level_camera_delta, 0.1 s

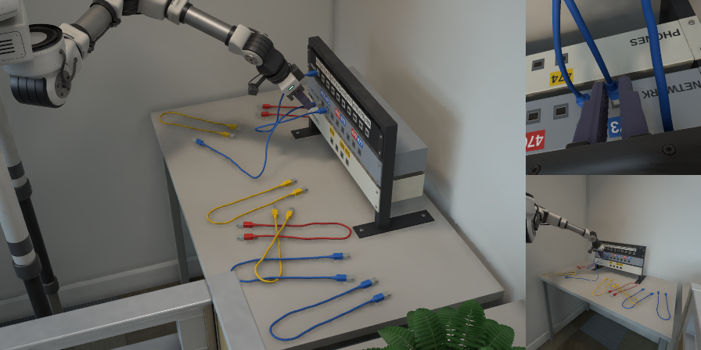R 81 942 1642, 56 81 17, -29 0 96, 12. Base. Camera 1111, -2 58 81, 100 4 0

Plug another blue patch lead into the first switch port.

R508502502500500499488 B500500500
